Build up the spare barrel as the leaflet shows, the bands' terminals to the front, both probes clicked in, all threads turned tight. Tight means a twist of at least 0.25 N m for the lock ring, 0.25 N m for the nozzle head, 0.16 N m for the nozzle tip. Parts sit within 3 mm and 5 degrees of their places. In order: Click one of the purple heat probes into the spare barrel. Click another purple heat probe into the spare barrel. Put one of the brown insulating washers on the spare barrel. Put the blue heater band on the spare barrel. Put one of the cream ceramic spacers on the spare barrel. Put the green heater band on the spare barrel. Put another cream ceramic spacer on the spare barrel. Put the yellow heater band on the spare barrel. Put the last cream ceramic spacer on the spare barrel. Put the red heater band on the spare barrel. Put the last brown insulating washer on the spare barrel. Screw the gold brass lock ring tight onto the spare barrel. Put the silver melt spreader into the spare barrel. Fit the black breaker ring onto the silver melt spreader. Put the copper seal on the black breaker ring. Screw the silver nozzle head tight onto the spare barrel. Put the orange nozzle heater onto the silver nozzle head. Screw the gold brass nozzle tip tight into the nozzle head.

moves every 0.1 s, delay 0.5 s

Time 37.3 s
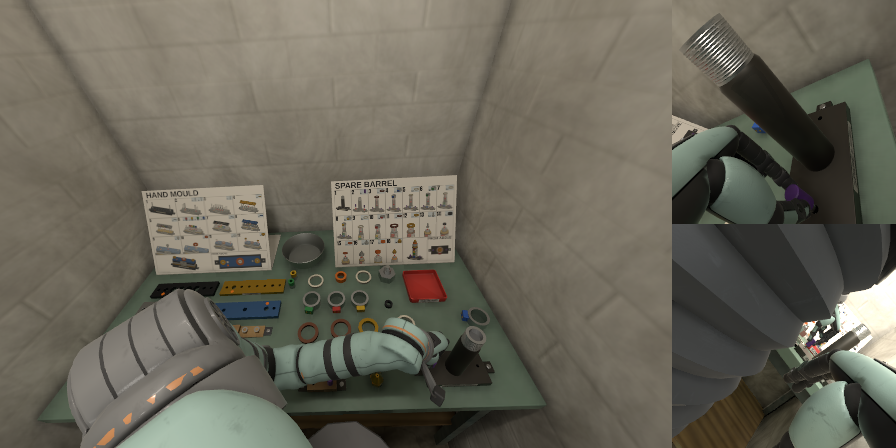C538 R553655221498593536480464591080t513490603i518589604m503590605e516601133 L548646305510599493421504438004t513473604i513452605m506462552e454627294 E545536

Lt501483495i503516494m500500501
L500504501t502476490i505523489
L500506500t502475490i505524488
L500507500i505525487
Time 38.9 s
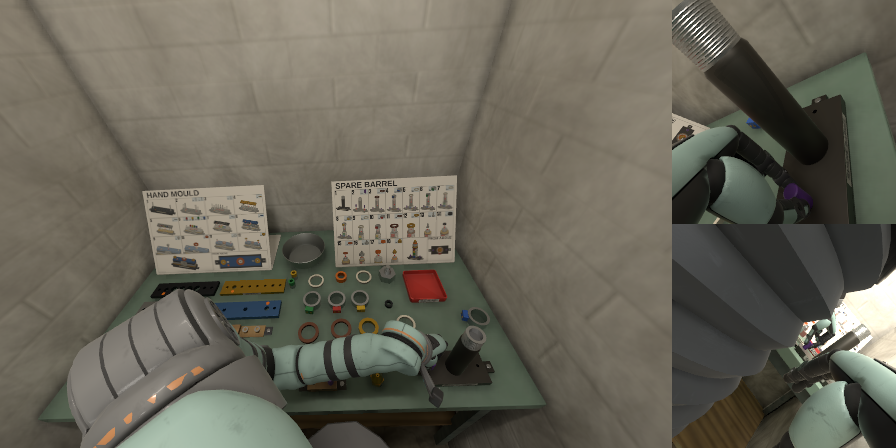C538 R553655221498593537480464591080t513490603i518589604m503590605e516601133 L548649305510599493421504438003t513472604i514452605m506462553e453627294 E545536

Lt500493498i501507498
Lt500501500i499500500
Lt500501500i499499500
Lt500502500i500498500
Li500498499
Lt500505499i500493499m500500501
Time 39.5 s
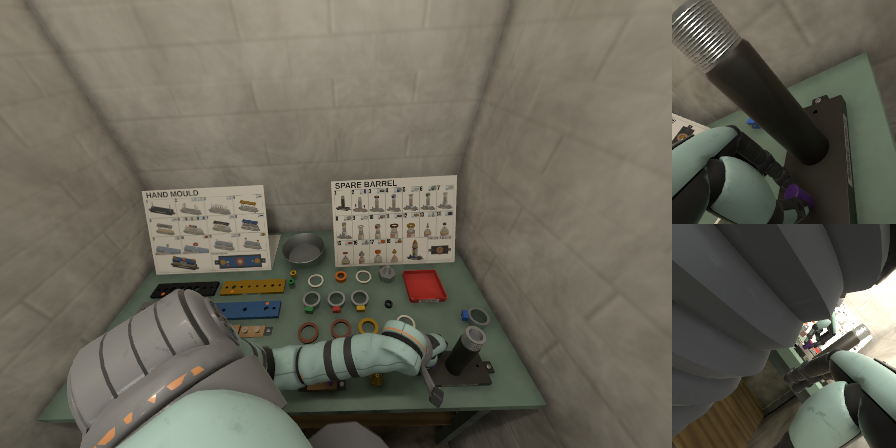C538 R553655221498593537480464591080t513490603i518589604m503590605e516601133 L547649305510599493421503438003t513473604i514452606m506462553e453627293 E545536

Lt500507500i499492500m500500502
Lt499505500m500501503
Lt500502500m500502506
Lt500499500i500498500m499501507
Li500499500m500500503
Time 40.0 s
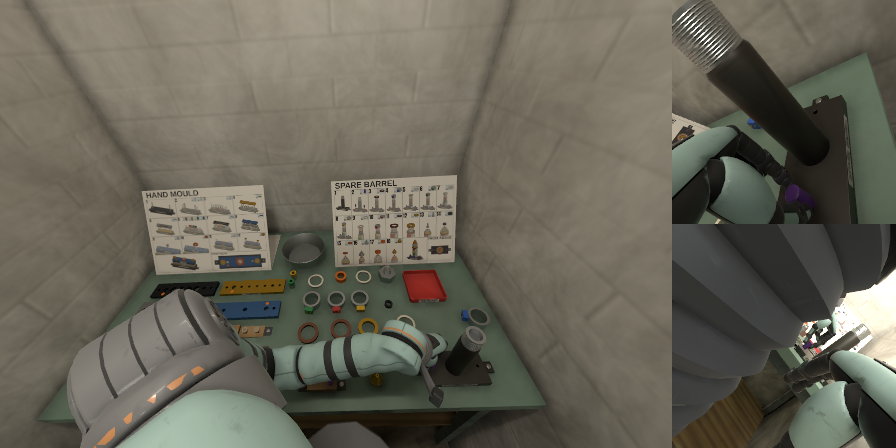C538 R553655221498593536480464591080t513490603i518589604m503590605e516601133 L547649305510599493421503438007t513476605i514450606m506462553e453627293 E545536

Lm500500502
Lm500500502
hold
L499497500t500501500i500499500
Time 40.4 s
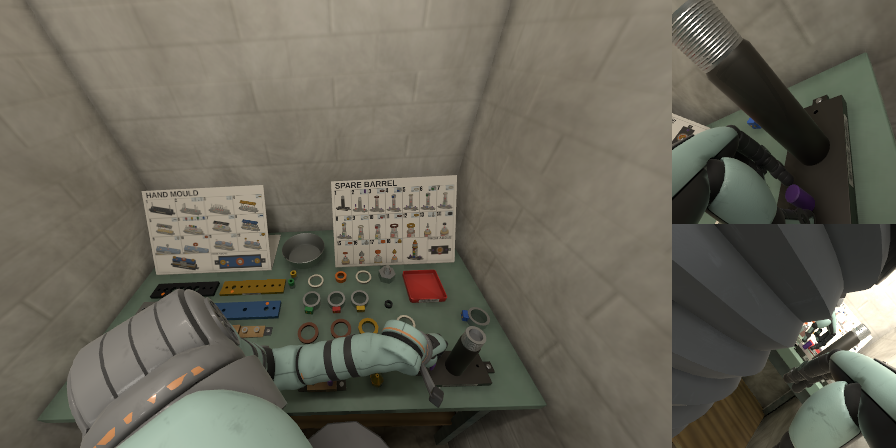C538 R553655221498593536480464591080t513490603i518589604m503590605e516601133 L547649305510599493421503438016t513481604i513442605m506463557e453627293 E545536

L495488500500503500500
L489479501500507500500
L482479500499515500500e483491522
L477483499499523500500e474484533
L474486498499527501500
L472489498499528501500
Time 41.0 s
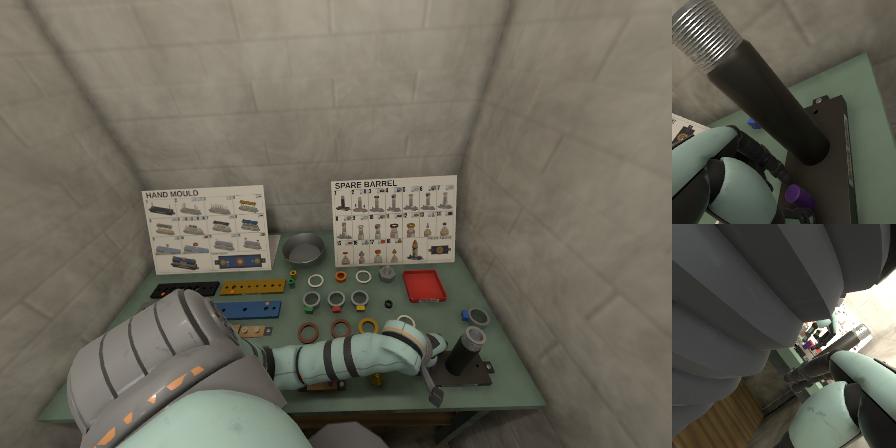C538 R553655221498593536480464591080t513490603i518589604m503590605e516601133 L547648305510599493421503438015t513480604i513441605m505464562e453627293 E545536

L472491497499529501500
L472491496499529501500
L471492497499528501500
L471494497499528501500e478472519
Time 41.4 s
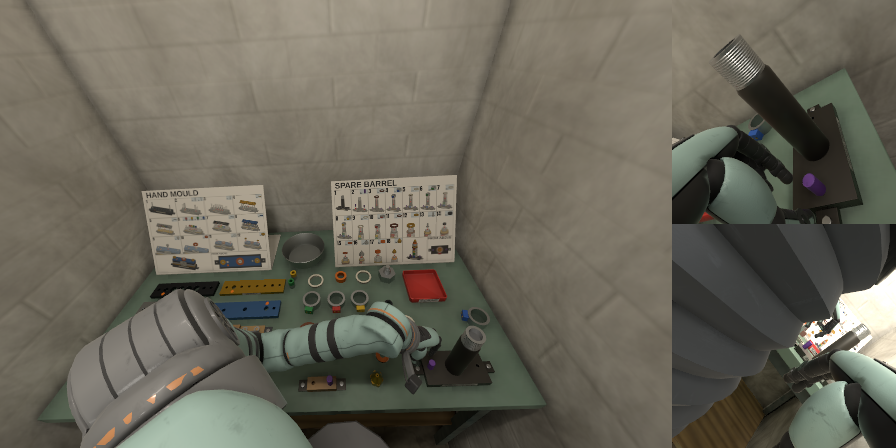C538 R553655221498593537480464591080t513490603i518589604m503590605e516601133 L540640305508599490410503457016t513481604i513440606m505464562e446623302 E545536

L471495496499528501500e481474515
L472495496499528501500e485475514
L471496496499528501500e488477512
L471497496499528501500e490480510
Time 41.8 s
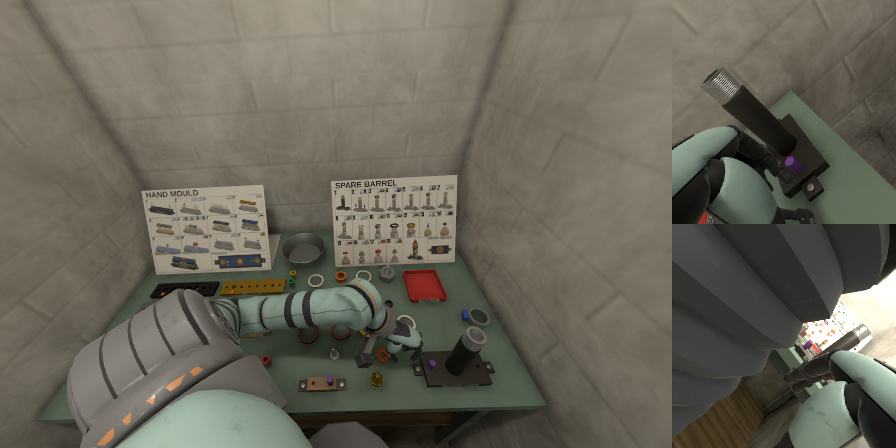C538 R553655220498593536480464591080t513490603i518589604m503590605e516601132 L528636303502599488400502499017t513481604i513440606m505464562e433611315 E545536

L471498496499529501500e493482509
L471499496499529501500e495484508
L471500496500528502500e497486507
L472503495500528502500
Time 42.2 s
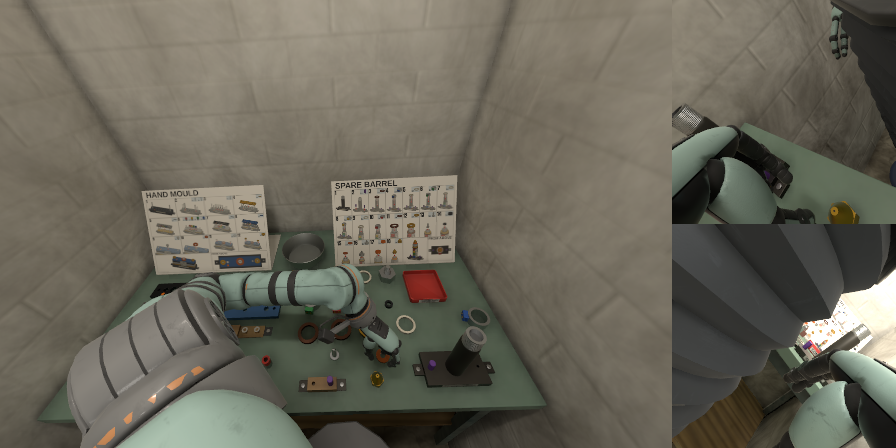C538 R553655220498593536480464591080t513490603i518589604m503590605e516601132 L515634301496599488409501540017t513481604i513440606m505464562e424600322 E545536

L475507495500527501500
L480510497500524501500
L489507498500514501500
hold
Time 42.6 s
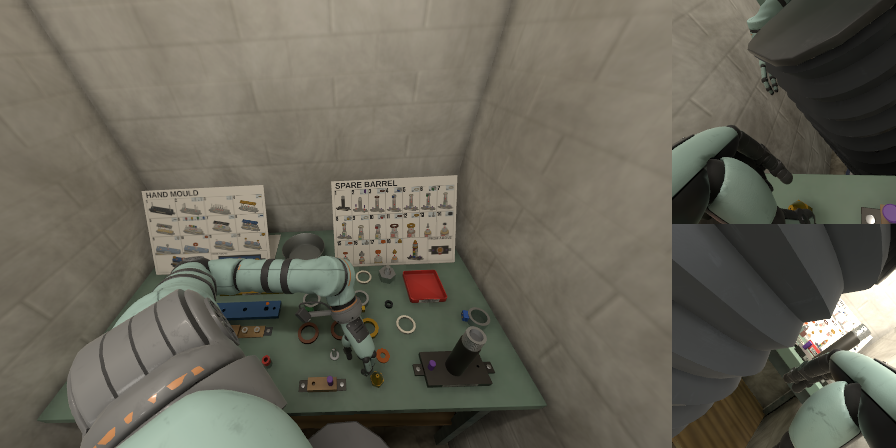C538 R553655220498593536480464591080t513490603i518589604m503590605e516601132 L502634299491599491434501575017t513481604i513440606m505464562e420592325 E545536

hold
L500499500
L500500500
L500507499
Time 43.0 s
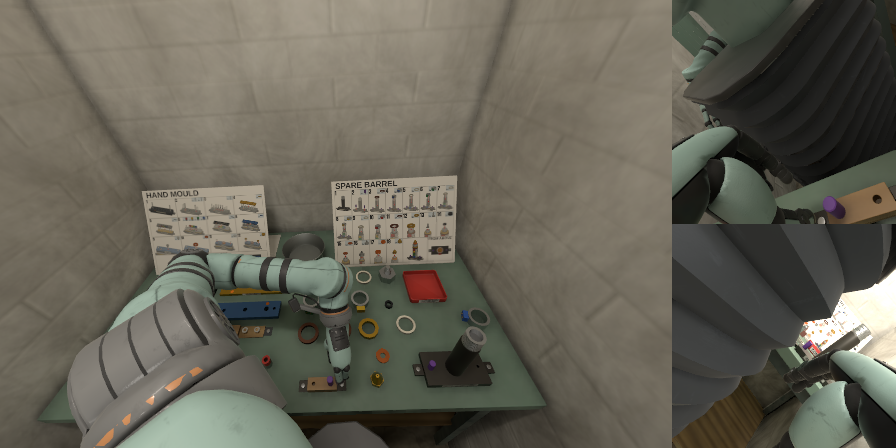C538 R553655221498593536480464591080t513490603i518589604m503590605e516601133 L490637298487599496468500595017t513481604i513440606m505464562e420589327 E545536

L499515498
L498518498
L498518498500501500500
L498515499
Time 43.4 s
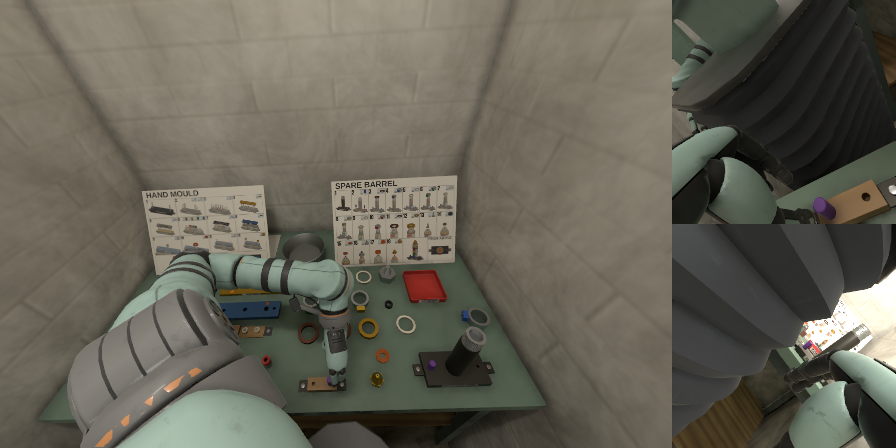C538 R553655220498593536480464591080t513490603i518589604m503590605e516601132 L489638297487599496472500596017t513481604i513440606m505464562e420589327 E545536

L499510500
L500504499
hold
hold
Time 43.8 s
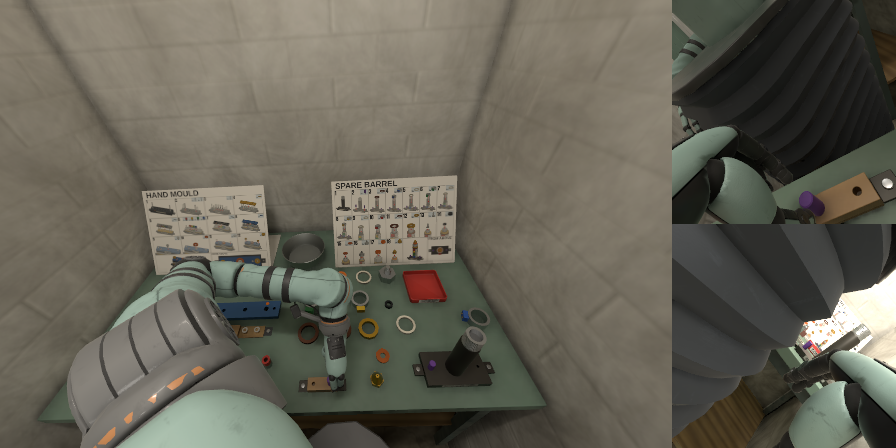C538 R553655220498593536480464591080t513490603i518589604m503590605e516601132 L489645297487599496472500596017t513481604i513440606m505464562e420592325 E545536

hold
Lt500495500i500506500
hold
Lt500495500i500506500
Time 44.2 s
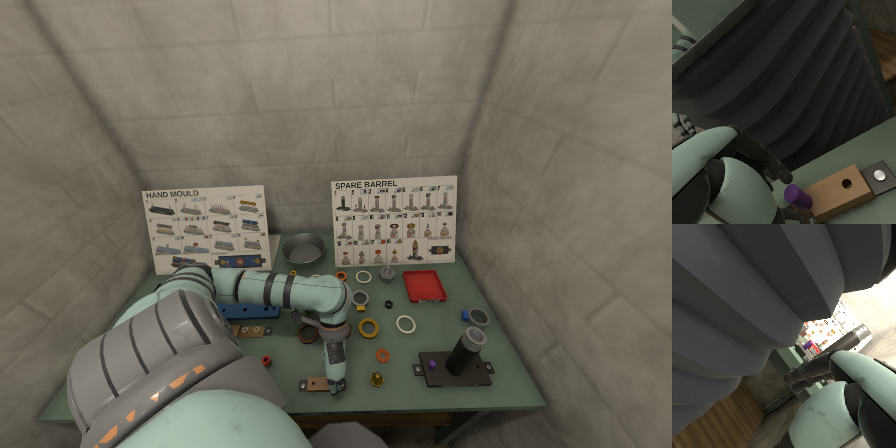C538 R553655220498593536480464591080t513490603i518589604m503590605e516601132 L488649296487599496473500596017t513481604i513440606m505464562e420595323 E545536

Lt500496500i500506500
Lt500496500i501506500
Lt500496500i501506500
Lt500496500i501506500
Lt500497499i500504498
Lt500492497i501509496m500500498
